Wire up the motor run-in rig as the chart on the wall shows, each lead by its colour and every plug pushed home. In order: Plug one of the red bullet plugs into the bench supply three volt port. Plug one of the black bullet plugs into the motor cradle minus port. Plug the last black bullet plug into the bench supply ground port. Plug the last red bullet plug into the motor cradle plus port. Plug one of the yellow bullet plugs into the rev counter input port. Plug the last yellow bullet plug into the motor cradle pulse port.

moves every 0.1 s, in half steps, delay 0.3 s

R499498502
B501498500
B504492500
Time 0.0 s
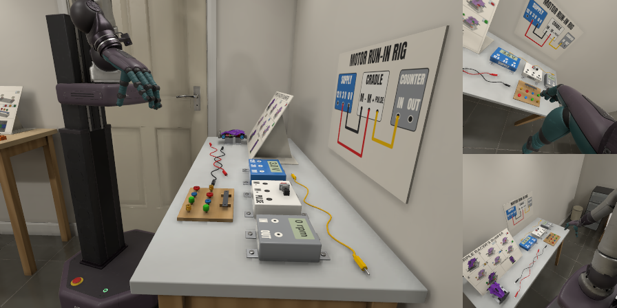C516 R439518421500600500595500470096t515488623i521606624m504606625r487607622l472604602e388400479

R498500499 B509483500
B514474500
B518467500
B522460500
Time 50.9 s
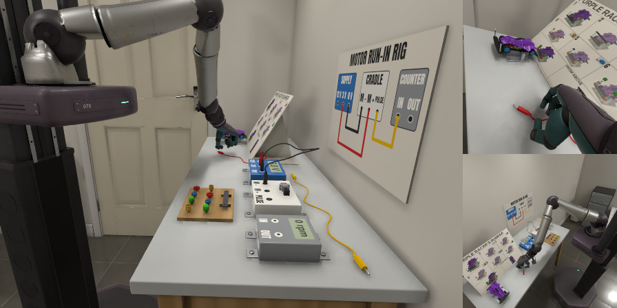C516 R494576517492599509577500564012t517528606i517566608m506543574r490540566l479539559e482460431

R485532514
R489528507
R495516503
hold
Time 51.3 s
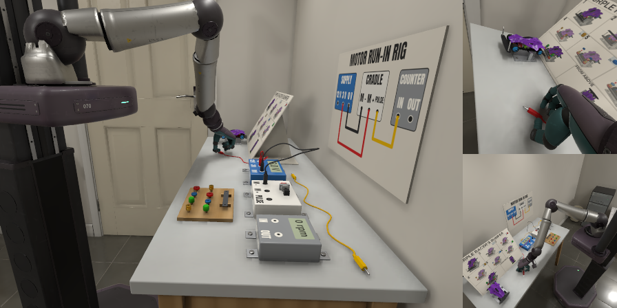C516 R490581520492599509576500565012t517528606i517566608m506543574r490540566l479539559e482466435

hold
hold
R498498499t500505501i500496501
R498496499
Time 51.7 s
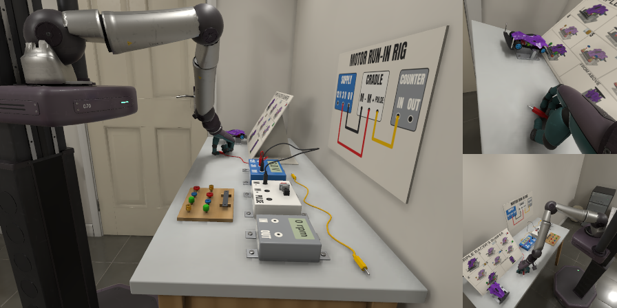C516 R490583521492599509576500565012t517528606i518566607m506543574r490540566l479539559e482468435

Ri500495500
Rt500502500i501495500
Ri501495500
Rt500498500i501495500
Rt500496500i500495500
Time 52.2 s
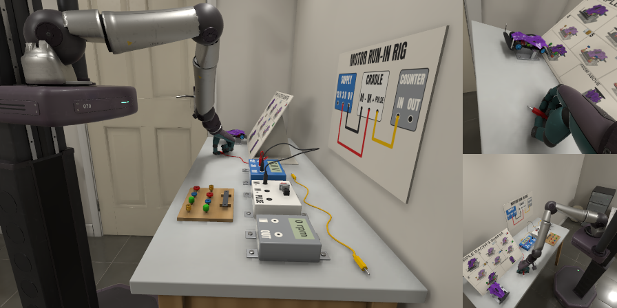C516 R490583521492599509576500566004t517533607i518561608m506543574r490540566l479539559e482467436

Ri500495500
Ri500495500
Rt501505498i501496497r500500499
Rt501514494i502491493m500500497r500500497l500501498
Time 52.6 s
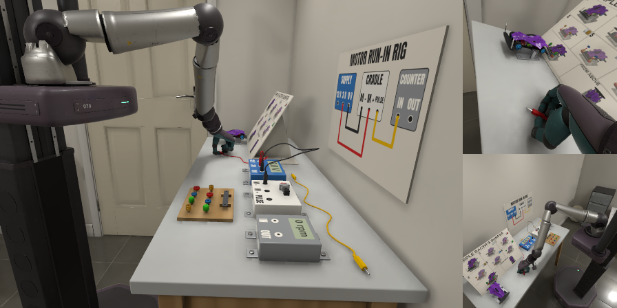C516 R490583521492599509576500565004t517530607i519555608m506543574r490540566l479539559e482467435

Rt502520490i503486488l500500497
Rt502518490i504484488m500500497r500500497
Rt502519490i504482488m500500497r500500497l501500498
R498496499i504482487m500500497r500500497l501501498
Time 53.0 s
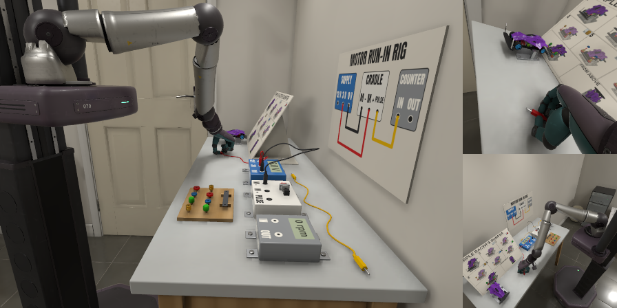C516 R490583521492599509576500565000t518534606i519554607m506543572r490540564l479540557e482467435

R498492499m500500497r500500497l501501498
R498482499t502518489m500500497r500500497l500500498
R496468499
R497452497m500500497r500501498l500500498e494462492
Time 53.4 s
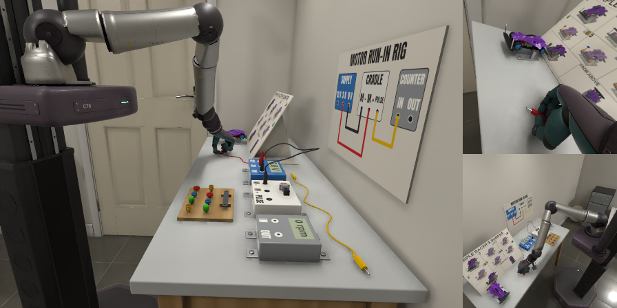C516 R490582521492599509576500565000t518534606i519554608m506543568r490540560l479540555e482467435

R497440497
R499440497
R498446499m500501498r499501499l500501499
R498462499
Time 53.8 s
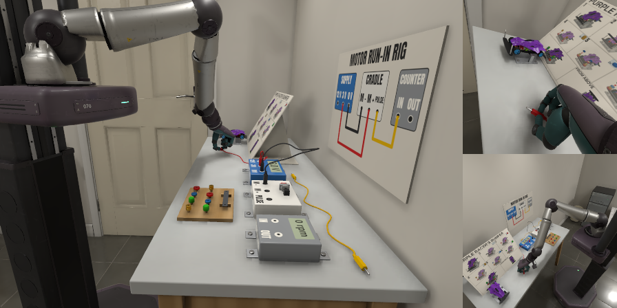C516 R490576521492599509576500565000t518534606i519554608m506543565r491540558l479540552e481461434

R498476499
R498488499i504481486m500501500r500501499l500501499
hold
hold
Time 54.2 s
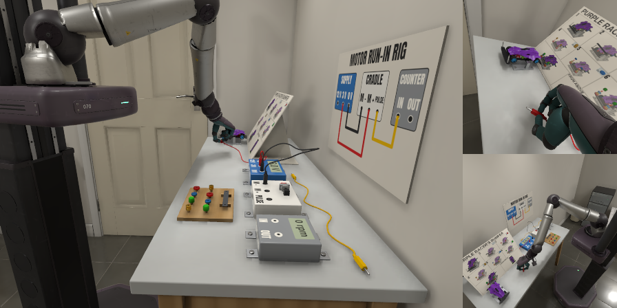C516 R490569521492599509576500565000t518534606i519554608m506544563r490541557l478541552e479454434

hold
R502488480495498490500
R506478458488494479500
R511464428478492463500
R516456406470488450500e477438492
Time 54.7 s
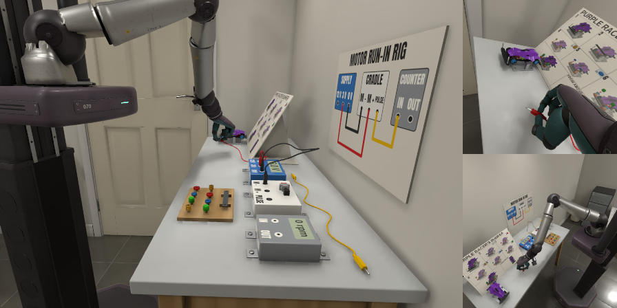C516 R490568521492599509576500566000t518534606i519554608m506545563r490542556l478542551e478453434

R522452389464486442500
R523454379462484437500
R525458373461484434500
R526462372459484434500
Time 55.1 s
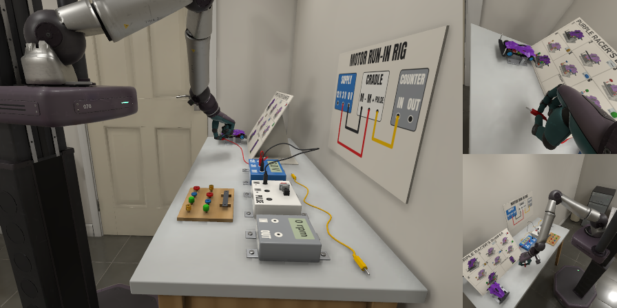C516 R493562508514599496571493570000t518534606i519554608m506545563r490542556l478542551e475444432

R526466372457484433500e484486518
R526470370457484433500
R527472368461482434500
R530474365464480437500
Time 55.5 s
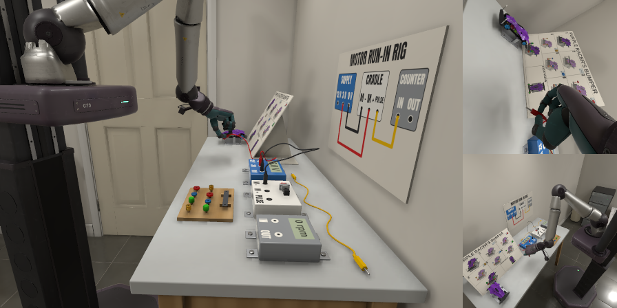C516 R500555487550584479560485579000t518534606i519554608m506545563r490542556l478542551e471437433

R531476363470474450500
R531478361477468463500
R533480357482462473500
R533484355484458480500
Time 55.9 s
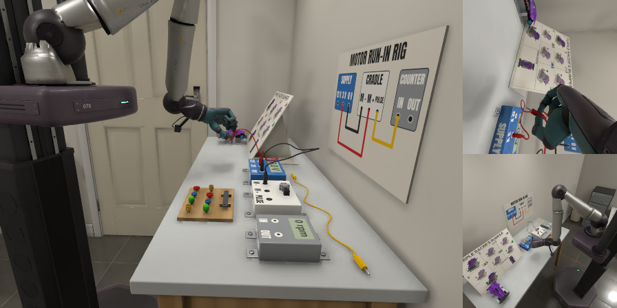C516 R506549464579554470544484588000t518534606i519554608m506545563r490542556l478542551e472439434

R533486355483458482500
R533488355485458482500
R533492355485456482500
R535498356484456484500
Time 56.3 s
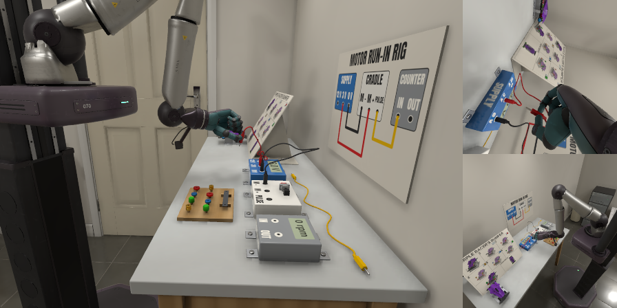C516 R513545441592537484521488597000t518534606i519554609m506545563r490542556l478542551e475440424

R535508362484458484500
R535518375485462487500
R531530411490472491500
R528534448494482494500
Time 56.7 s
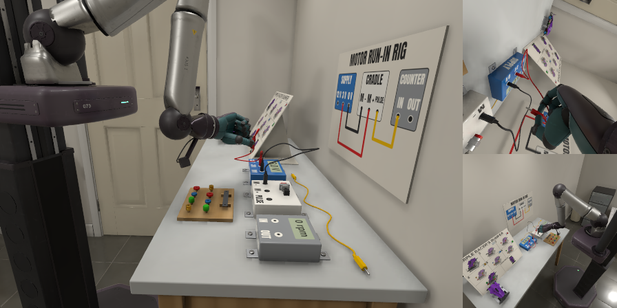C516 R520544418596527505496497600000t518535606i519554609m506545563r490542556l478542551e480445411

R518526478
R509514492
Rt501518489i504481484r500501499
hold
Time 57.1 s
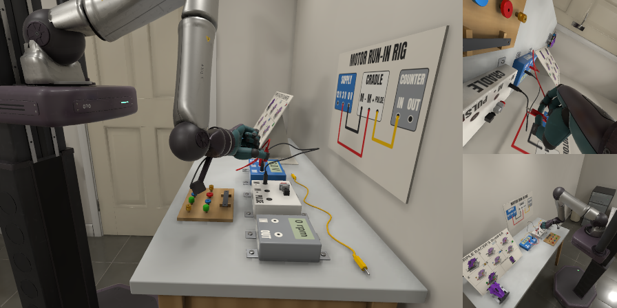C516 R525549404596522519480503598000t518535606i519554609m506545563r490542556l478542551e483454404

hold
R499510497
R499522497
R501536498
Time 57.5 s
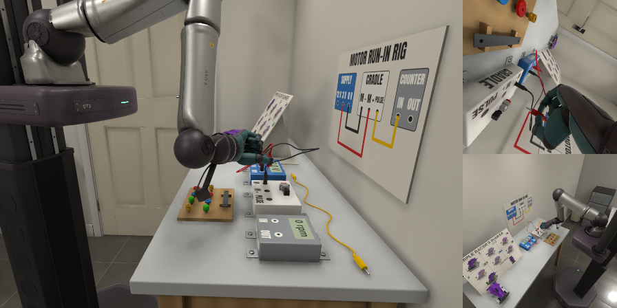C516 R526550403596522519479503598000t518535606i519554609m506545563r490543556l478542551e483455404

R500544500
R500546500501500498500
R498544499
R498536499
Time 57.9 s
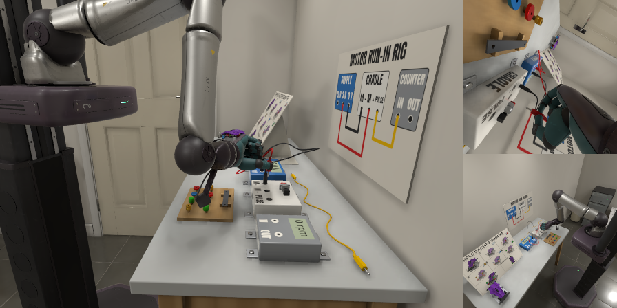C516 R527555403596522519479503598000t518535606i519554609m506545563r490543556l478542551e485459403

R498528499
R498520499
R499518497
R497514497
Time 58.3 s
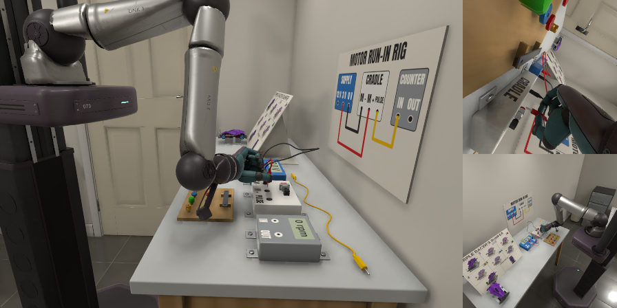C516 R527562403596521520479503598000t518535606i519554609m506545563r490543556l478542551e486466401

R497510495
R496510494
hold
hold
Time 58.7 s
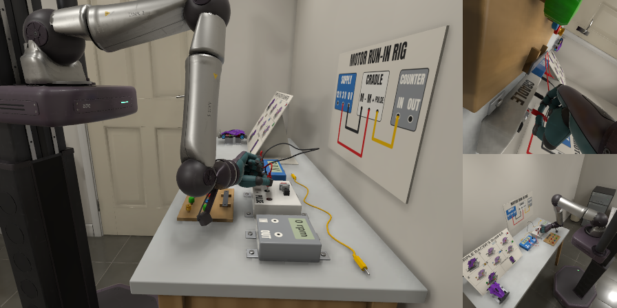C516 R527564403596521520479503598000t517535606i519554609m506545563r490543556l478542551e486468400

hold
hold
hold
R497500495t504517490
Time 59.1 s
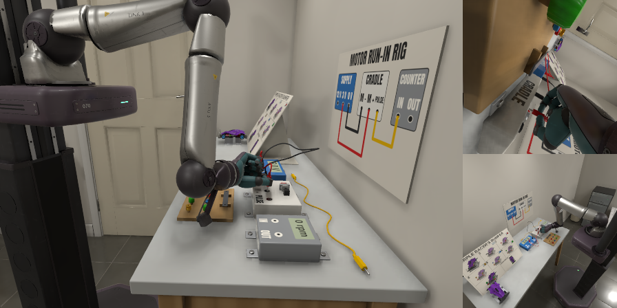C516 R527564403596521520479503598000t516535606i519554609m506545563r490543556l478542551e486468400

R497496495
R497492495
R499490497
R498490499
R498490499
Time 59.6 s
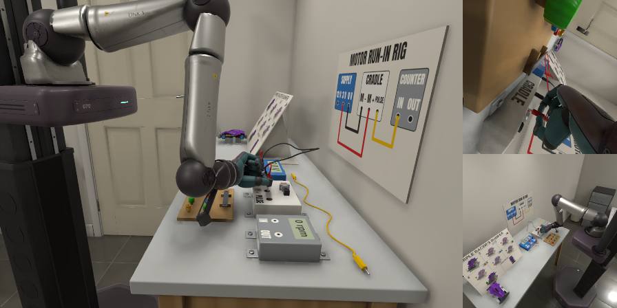C516 R527564403596521519480503598000t516535606i519554609m506545563r490543556l478542551e486468400

hold
hold
hold
R496502501501500503500
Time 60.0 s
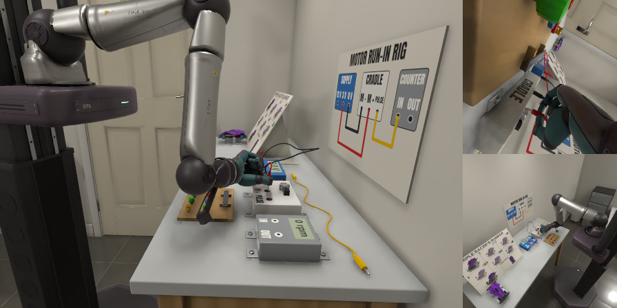C516 R527562403596521519480503598000t517535606i519554609m506545563r490543556l478542551e486467400

R494508500501500504500
R494512500501500504500
R496514499
R497512497
R496514494
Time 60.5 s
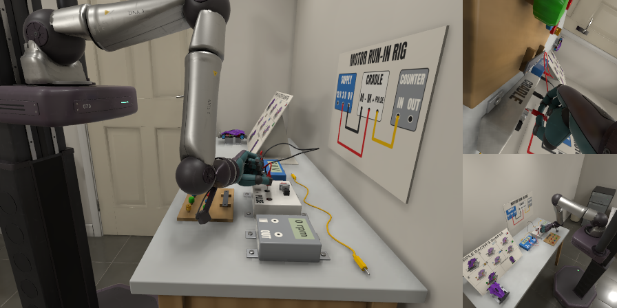C516 R526564403595523520479502598000t517535606i519554609m506545563r490543556l478542551e486467400

hold
hold
hold
hold
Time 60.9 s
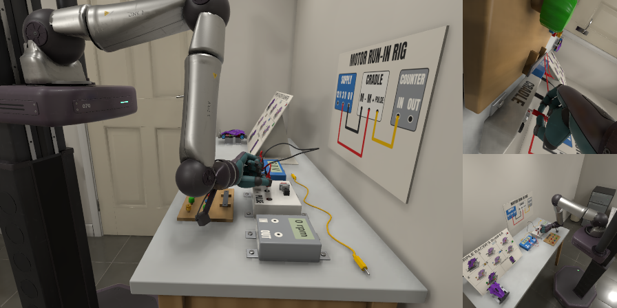C516 R526564403595523520479502598000t515535606i519554609m506545563r490543556l478542551e486468400

hold
Rt506516491
R497506495
R497498495
R497494497
R497490497
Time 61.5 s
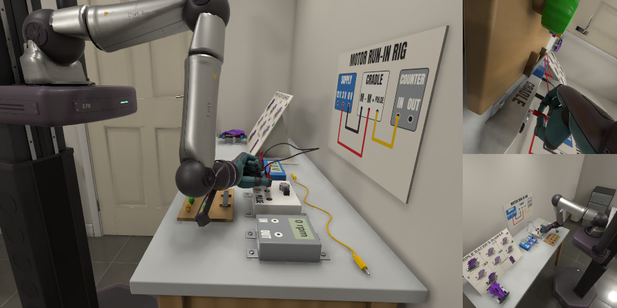C516 R526564403595523520479502598000t515535606i519554609m506545563r490543556l478542551e486468400

R497490497
R496488499i505480483
hold
R498494499
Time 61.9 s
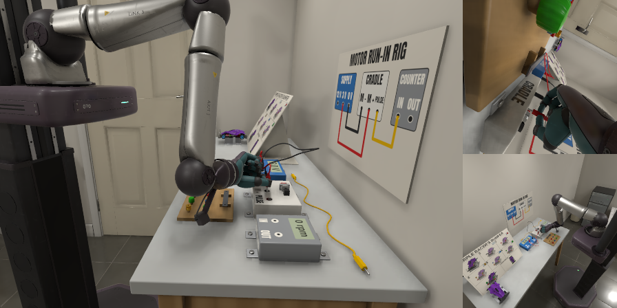C516 R526564402595524519480502598000t517535606i519554609m506545563r490543556l478542551e486467400

hold
hold
hold
R504502508499500497500
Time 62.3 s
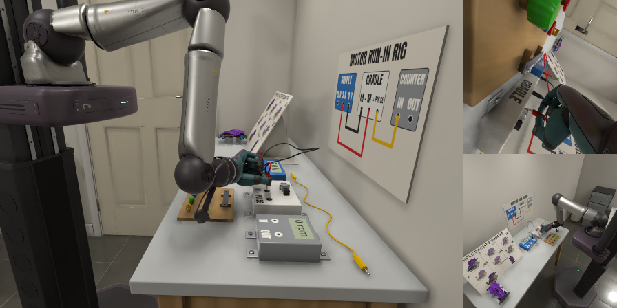C516 R526563402595523519479502598000t517534607i519553608m506545563r490543556l478542551e486466400

R508508513497500497500t504518490i505482485
R508512513
R504514506
R499512497
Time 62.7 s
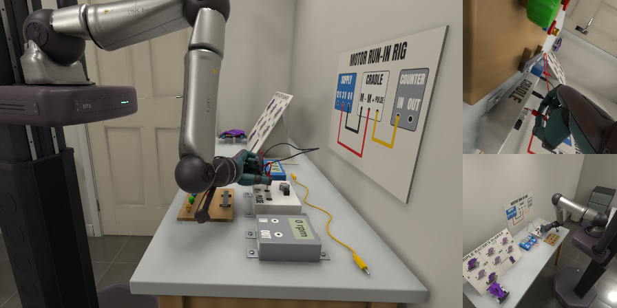C516 R526563403595523519479503598000t517534607i519553608m506545563r490543556l478542551e486466401

R496512494
hold
hold
hold
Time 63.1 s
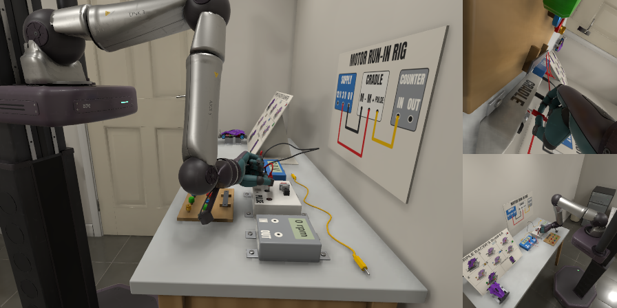C516 R527564404596522519479504598000t517534607i519553608m506545563r490543556l478542551e486468401

hold
R497496497
R497482497
R499468497
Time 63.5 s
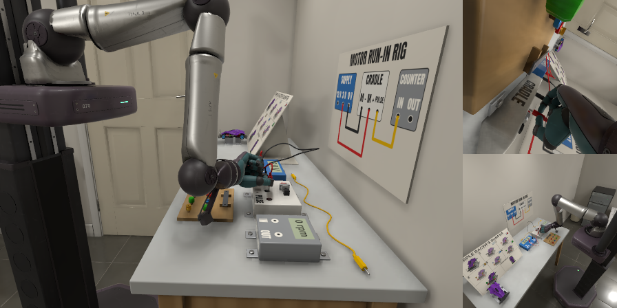C516 R527564404596522519479504598000t516534607i519553608m506545563r490543556l478542551e486468401

R499458497
R496460499501500498500
R496464499
R498476499
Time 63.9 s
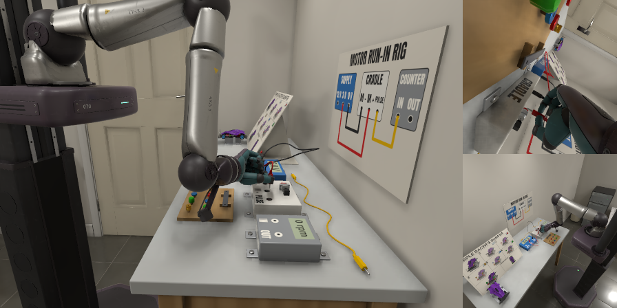C516 R527561404596523519480504598000t517534607i519553608m506545563r490543556l478542551e486464402

R498484499
hold
hold
hold
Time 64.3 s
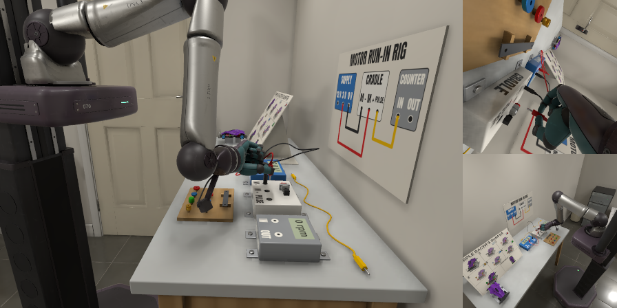C516 R527556404596522519480504598000t517534607i519553608m506545563r490543556l478542551e485460402

hold
R484494516501500509500
R468490534504502518500
R446484562506502534500
R429480582508504545500
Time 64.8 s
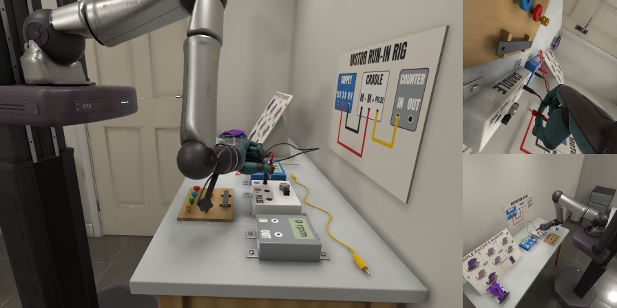C516 R527556404595523519480503598000t517534607i519553608m506545563r490543556l478542551e485459403

R421480598510506554500
R420482608510510558500e456414580
R422486615510512560500e447416584
R425492618510516560500
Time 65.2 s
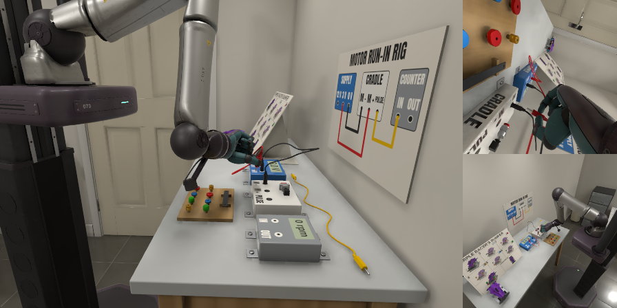C516 R517554416588543518482495598000t517534607i519553608m506545563r490543556l478542551e481448411

R430496622508520559500
R434500623508524559500
R439504627506528557500t504519489i504482486
R443508628507532555500
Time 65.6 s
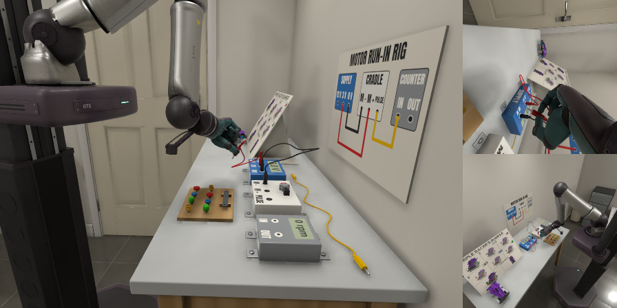C516 R504553436570570514494485599000t517534607i519553608m506545563r490543556l478542551e472434425

R448512630506536552500
R453516630506540551500
R457522631507544549500
R462526633508546547500
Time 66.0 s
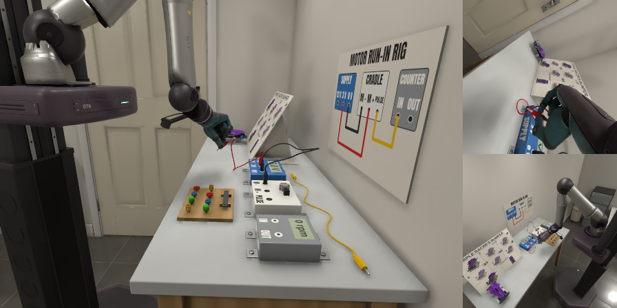C516 R493556458545589507517483597000t517534607i519553608m506545563r490543556l478542551e462426435

R467532632509548543500
R473536632508550540500
R482544631509552537500
R489552627510554533500
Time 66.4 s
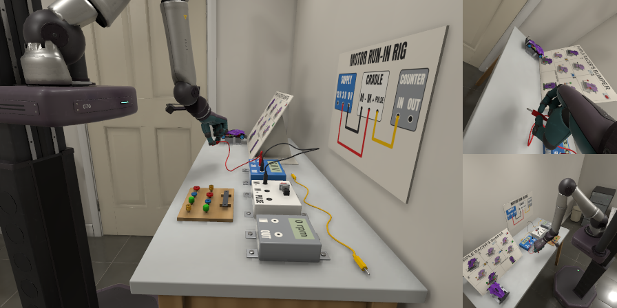C516 R486561480520598502546489588000t517534607i519553608m506545563r490543556l478542551e456426444

R497566611510548528500
R500578589508540521500
R501576553504524512500e496576562
R499564527503512505500e500562544
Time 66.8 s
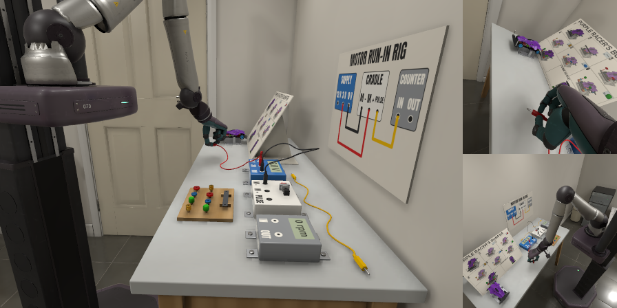C516 R484570502500600504572497569000t517534607i519553608m506545563r490543556l478542551e453434458

R499540508
R500520500
hold
hold
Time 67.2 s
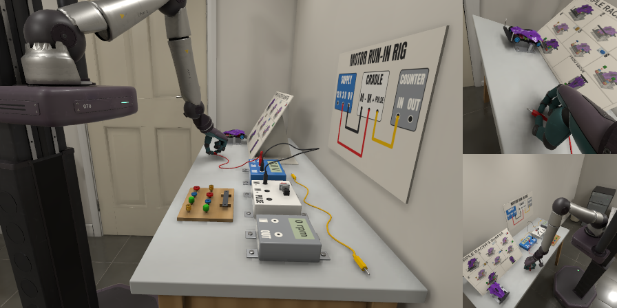C516 R483581509494600506579500561000t517534607i519553608m506545563r490543556l478542551e453445466

hold
Rt502510495i502490494
R499502497t499500500i500499500
Rt500498500i500502500
Rt500495501i500504500
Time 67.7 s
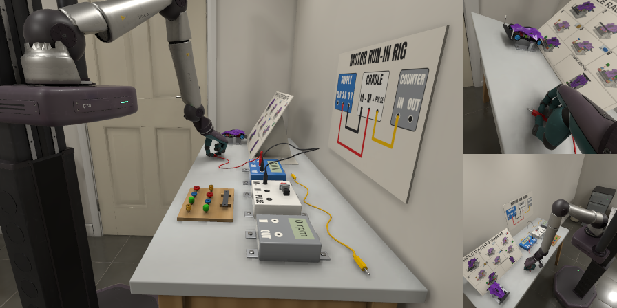C516 R484582509495600507579500561000t517534607i519553608m506545563r490543556l478542551e453446467

Rt500491500i499513499m500500502r500499502l500499501
Rt501491500i499513499m500499507r500498506l501497503
Rt500495500i499508500m500498508r500499504l500499504
Rt500501499i499501500m500499507r500497504l500499503
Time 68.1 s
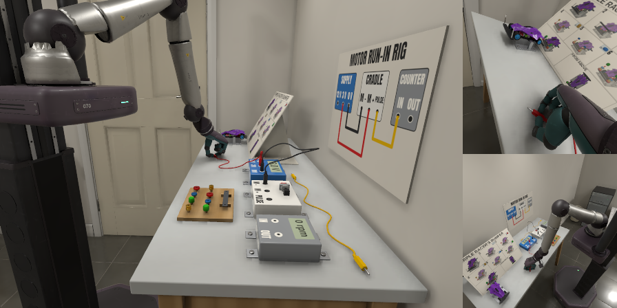C516 R484582509495600507579500561006t517530608i519557608m506545563r490543556l478542551e453446467

Rt500504499m500500504r500499505l500500505
Ri500499500m500500503
Rr500501503l501500504
hold
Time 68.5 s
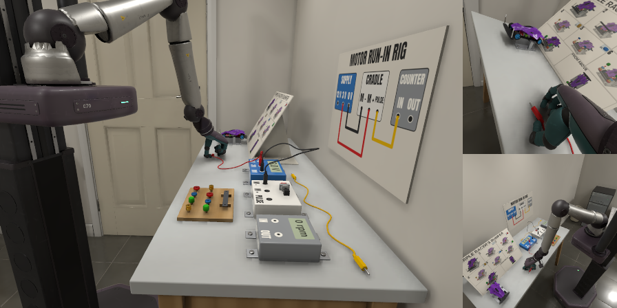C516 R484582509495600507579500561015t517525607i517567608m506543572r490540561l478540555e453446467

R499488497r500500501
R501472496
R507452485502500501500
R516438470503500503500
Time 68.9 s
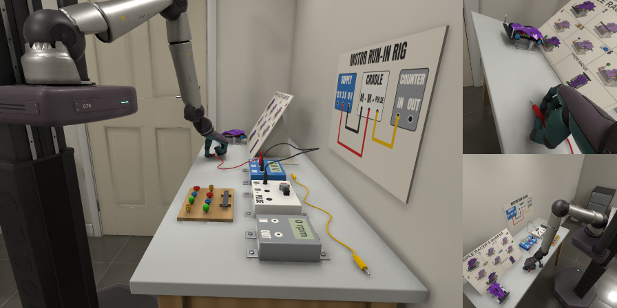C516 R484582509495600507579500561012t517528606i517566608m506543574r490540565l479539559e453446467

R521448461505500504500
R518478466505500504500
R512502477
R506510489
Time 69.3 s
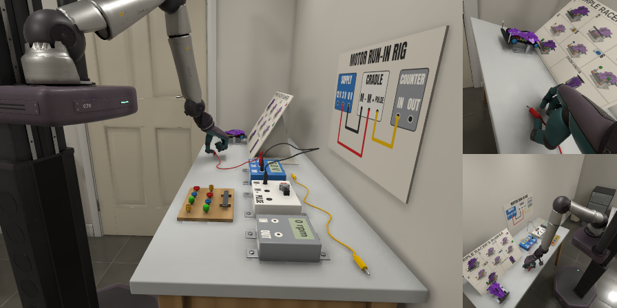C516 R486575506494600508579500561012t517528606i517566608m506543574r490540566l479539560e455438460

R502506494
hold
hold
hold
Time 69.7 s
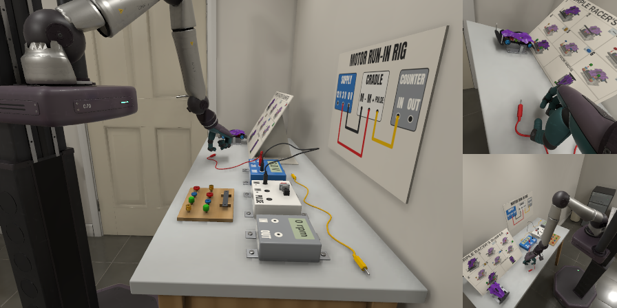C516 R488574502493599509579500561012t517528606i517566608m506543574r490540566l479539560e459439456

R492496497509512499500
R489494496516528497500
R478490495525548496500
R473488493530564493500
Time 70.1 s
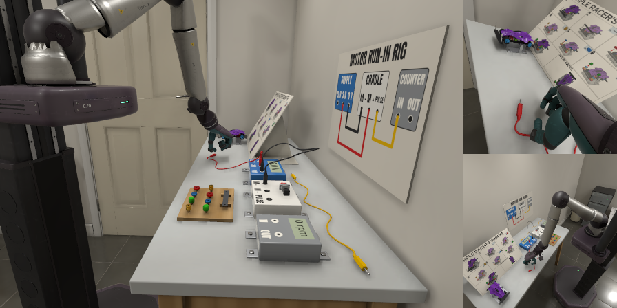C516 R488574502493599511580499560012t517528606i517566608m506543574r490540566l479539560e459439456

R471486492527578494500
R470486494518584496500
R470486496508586503500
R469486498497586508500e450492536
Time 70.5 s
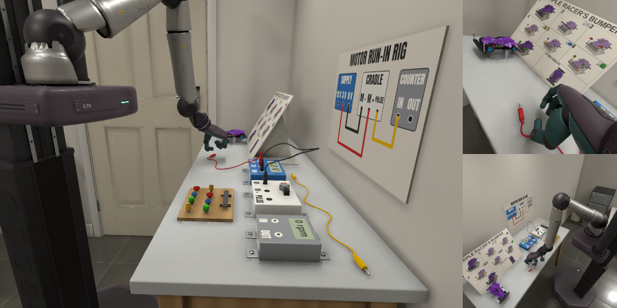C516 R485572502502596527595490530012t517528606i517566608m506543574r490540566l479539560e455440461

R473488499487582515500e487496508
R474492502480578523500e510506495
R477510501479562525500
R480526504484542522500
